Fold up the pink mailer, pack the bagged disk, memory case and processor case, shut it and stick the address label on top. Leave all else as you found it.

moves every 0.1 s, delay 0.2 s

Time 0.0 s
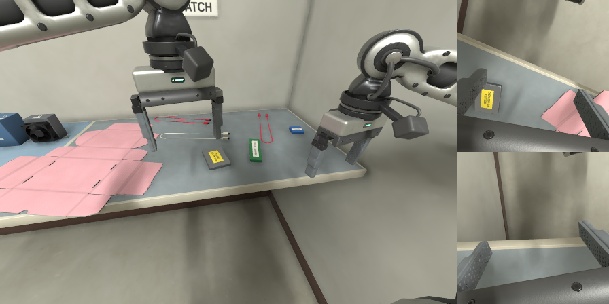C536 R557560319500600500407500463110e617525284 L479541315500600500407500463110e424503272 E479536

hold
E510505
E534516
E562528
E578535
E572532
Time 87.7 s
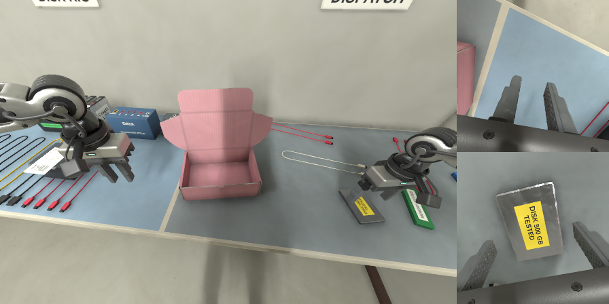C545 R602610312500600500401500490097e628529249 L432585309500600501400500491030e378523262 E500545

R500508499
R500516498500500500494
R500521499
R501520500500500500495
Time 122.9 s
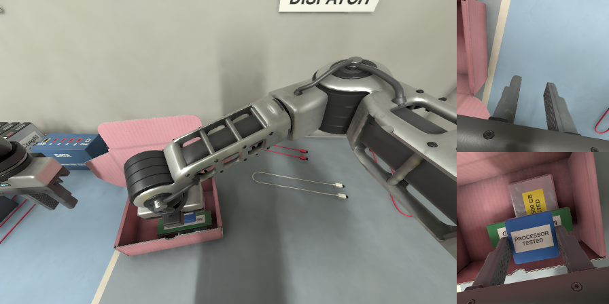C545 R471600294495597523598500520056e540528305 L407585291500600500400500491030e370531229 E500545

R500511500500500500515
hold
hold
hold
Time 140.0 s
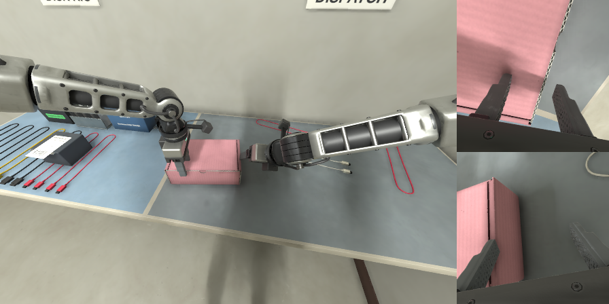C545 R521602345474577558596525510090e596525294 L464600332500600500503500400053e410516295 E500545

hold
hold
R501485500 L500489499
R503467499500499498500 L500477500
R510459492499492492500 L498473501e498484495
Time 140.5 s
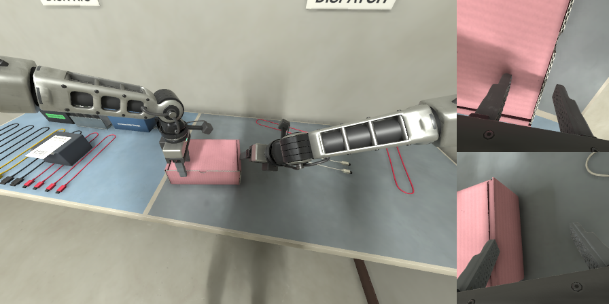C545 R521602344474578557596525510090e596525294 L464601332500600500503500400053e410517295 E500545

R519464484497484486500e512465482 L497479501
R527477479495478481500e519477478 L498488501
R532491475493473479500e520489478
R534499473492470479500e520497479
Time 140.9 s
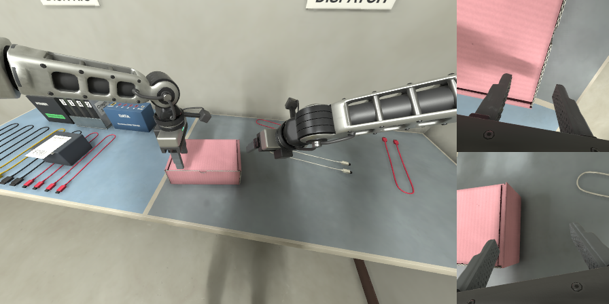C545 R527586340476582552596512525090e600513289 L463591333500600500503500400052e409511293 E500545

R534501472492469480500e521503479
R534501472492468481500e519501479
R534501472491467483500e517504480
R534500473490467485500e517508480
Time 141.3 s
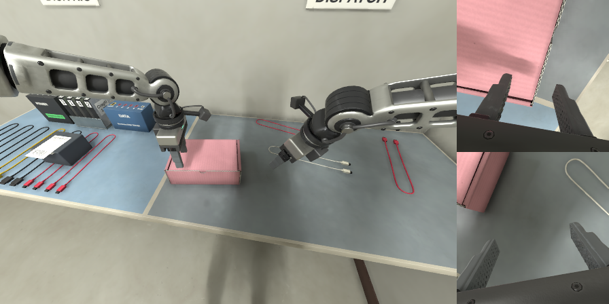C545 R543585327485594532573488568090e611510278 L463590333500600500503500400052e409511293 E500545

R534500473489467487500
R534499473489466488500
R533499474489467490500
R527499478490472493500
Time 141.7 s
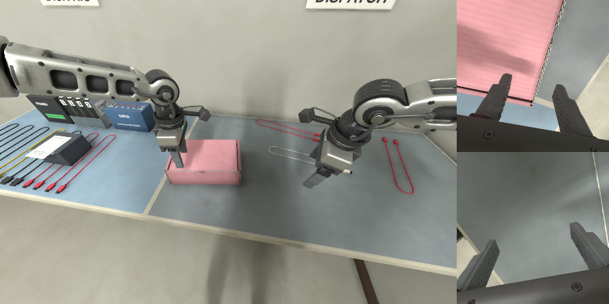C545 R556585317493599514536489593090e617513271 L463590333500600500503500400052e409511293 E500545

R519500484492480495500
R510500492496489497500
hold
hold
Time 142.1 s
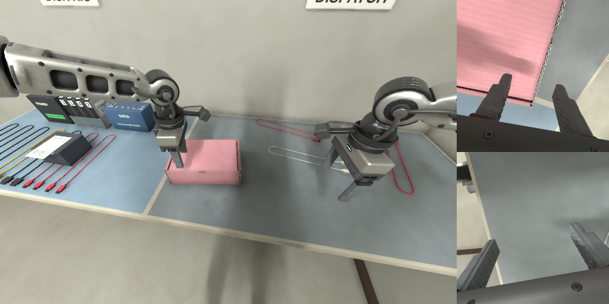C545 R566585309499600500500500600090e621515264 L463590333500600500503500400052e409511293 E500545

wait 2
B501500501
B509500511
B520500526
B529501538
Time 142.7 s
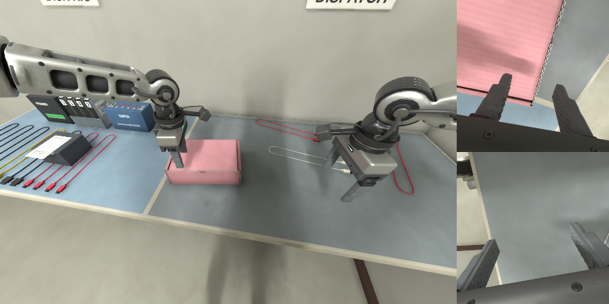C545 R567585309500600500499500600090e621515266 L463590333500600500503500400052e408511293 E500545

R499501503 L498502502 B528501537
B518501523
hold
R502499497 L502498498
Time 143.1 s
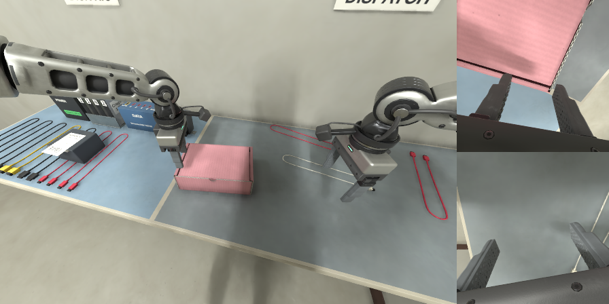C546 R567585309500600500499500600090e621515265 L463591332500600500503500400052e408511292 E500545

L502499499
hold
hold
hold
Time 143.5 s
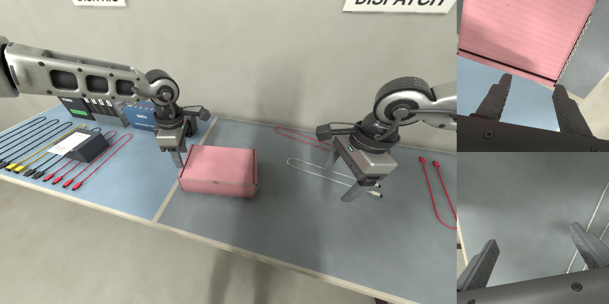C545 R567585309500600500499500600090e621515264 L463590333500600500503500400052e409511293 E500545

L498498500500499500503
L489491501502493499500
L477484502504486499505
L462486502506476497500
